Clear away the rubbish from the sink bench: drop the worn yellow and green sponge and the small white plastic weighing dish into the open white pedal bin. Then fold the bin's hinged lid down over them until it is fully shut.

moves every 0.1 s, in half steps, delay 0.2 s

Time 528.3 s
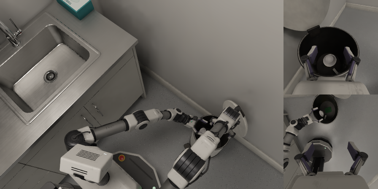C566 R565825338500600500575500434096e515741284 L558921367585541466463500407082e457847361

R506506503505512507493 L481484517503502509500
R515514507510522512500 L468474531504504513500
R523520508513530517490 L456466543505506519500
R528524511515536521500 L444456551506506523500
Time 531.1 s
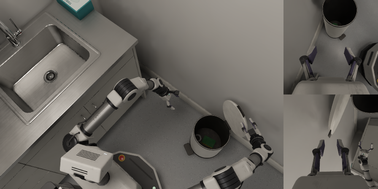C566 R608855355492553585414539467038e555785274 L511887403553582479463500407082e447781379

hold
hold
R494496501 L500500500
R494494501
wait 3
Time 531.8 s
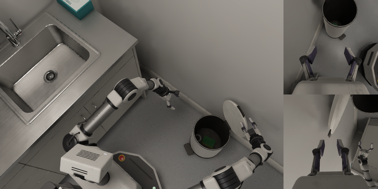C566 R608855356492553585414539467038e555784274 L512887403553582479463500407082e447781379

R497510518
R496522536500500502500
R495532550500502502500
R495530552
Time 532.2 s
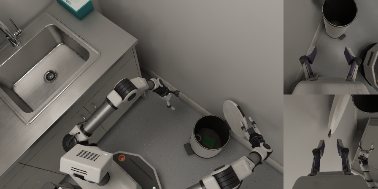C566 R608857359491553584414538467038e554788278 L512887403553582479463500407082e447781379

R495524542
R497518530
R497508516
hold
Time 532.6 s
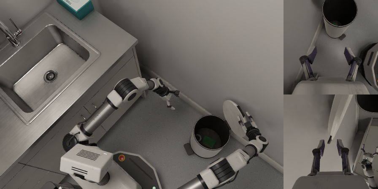C566 R607863368491553584413538467038e553797285 L512887403553582479463500407082e447781379

hold
R498496498500500500489
hold
R496498499
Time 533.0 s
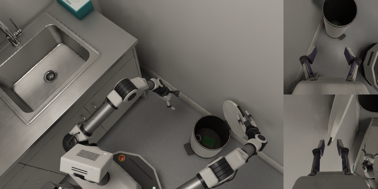C566 R607864369492553584413538468036e553798286 L512887403553582479463500407082e447781379

hold
R496496499500500498500
R487496496501500496500
R475494492503500494500
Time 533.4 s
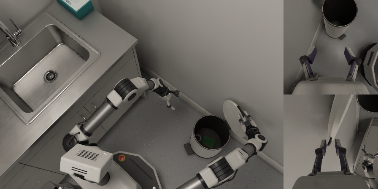C566 R607864369492553584413538468027e553797286 L512887403553582479463500407082e447781379

R460494485504500491500
R447496478504500487500
R435500476505500483500
R427504475507500481496
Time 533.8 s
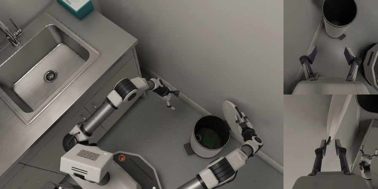C566 R600863366496551586416545469027e551786283 L512887403553582479463500407082e447781379

R424510472505498481500
R424516472505498481500
R420522472508498479500
R418528471508498477497
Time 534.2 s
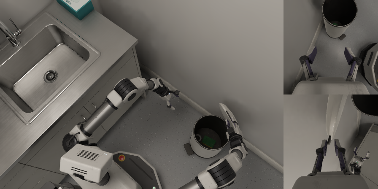C566 R584866360503546588423558472023e549776280 L512887403553582479463500407082e447781379

R416540471508498477500
R414548470508498475500
R418558471509498473500
R421564474509498473494
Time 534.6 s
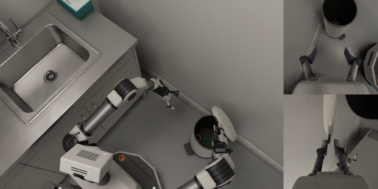C566 R567874354511540591435572476020e548777283 L512887403553582479463500407082e447781379

R427572475511498473500
R435578476511498473500
R439586479510500475500
R446590482510500475500
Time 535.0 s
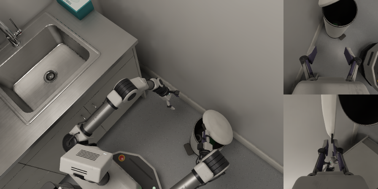C566 R552889348517530594450585481014e546794295 L512887403553582479463500407082e447781379

R456590484510500475500
R462592485508500475500
R472582489508500477500
R479570492507500481500
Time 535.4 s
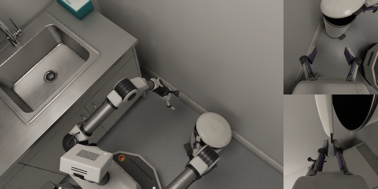C566 R542909345522520596467594488014e541821303 L512887403553582479463500407082e447781379

R487554496504500487500
R492540497502500490500
R496528497501500492500
R496518499
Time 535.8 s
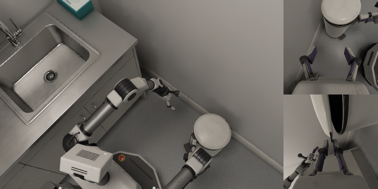C566 R539922344523513596478597492014e536838303 L512887403553582479463500407082e447781379

R498512500501500496500
R498510500
R500508500500500498500
R498506500500500498500
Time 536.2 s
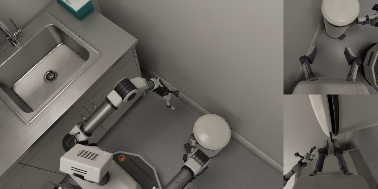C566 R539926344524512596481598493014e535842303 L512887403553582479463500407082e447781379

R498508500
R498508500502500498500
R500508500503500496500
R500508498
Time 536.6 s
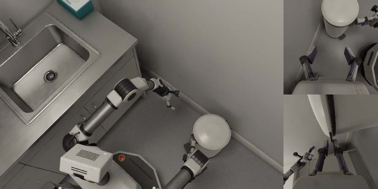C566 R539928344524511596482598493014e534844302 L512887403553582479463500407082e447781379

R498504498
hold
hold
hold
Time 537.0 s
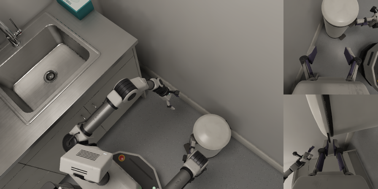C566 R539929344524510597483598494014e534846302 L512887403553582479463500407082e447781379

hold
R502498500
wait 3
R498500498500500500522
hold
R500498500
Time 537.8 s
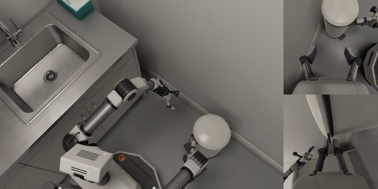C566 R539929344524510597483598494014e534846302 L512887403553582479463500407082e447781379

hold
hold
hold
R496498489
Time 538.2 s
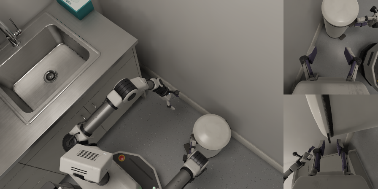C566 R539929344524510597483598494036e534846302 L512887403553582479463500407082e447781379

R490496474
R487488457500500502500
R487474449497500506500
R488456453496500509540
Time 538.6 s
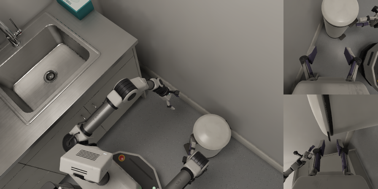C566 R537928339524511596482598494036e536846300 L512887403553582479463500407082e447781379

R492442466496500513540
R493440481495500515540
R496450489496500511538
R497466493499498508500
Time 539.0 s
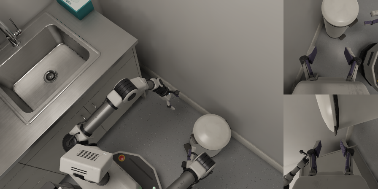C566 R535917331523517596473596490078e542835298 L512887403553582479463500407082e447781379

hold
hold
R500498500
hold
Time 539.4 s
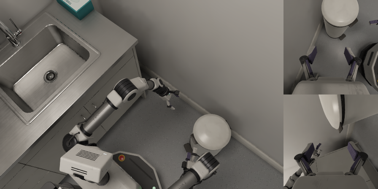C566 R535913330522518596470595489096e545830297 L512887403553582479463500407082e447781379

hold
hold
hold
hold
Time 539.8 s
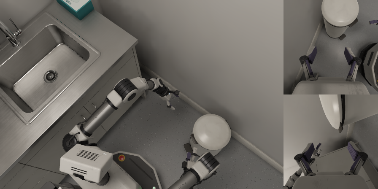C566 R535913330522518596470595489096e545830297 L512887403553582479463500407082e447781379

hold
hold
hold
hold
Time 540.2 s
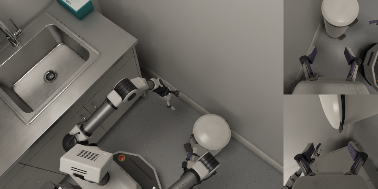C566 R535913330522518596470595489096e545830297 L512887403553582479463500407082e447781379

done
